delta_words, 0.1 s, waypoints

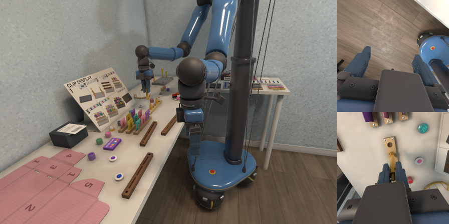R -156 325 1018, 0 100 0, -95 0 32, 15. L 54 327 466, 0 100 0, -3 0 100, 94. Base. Camera 473, -3 43 90, 100 7 0

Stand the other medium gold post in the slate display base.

R right 1 up 10 away 26 tipaway 0 close 8 L up 1 tipaway 0 B500500500
